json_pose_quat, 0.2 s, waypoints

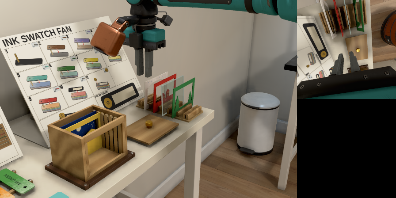R 891 193 953, 0 0 -100, -93 -37 0, 18. Camera 109 659 1247, 79 -48 -38, -53 -85 -1
{"arm": {"position": [0.891, 0.193, 0.953], "rotation": [0.001, -0.827, 0.562, 0.001], "gripper": 0.018}}

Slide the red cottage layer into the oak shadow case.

{"arm": {"position": [0.921, 0.127, 0.951], "rotation": [0.000, -0.827, 0.562, -0.001]}}
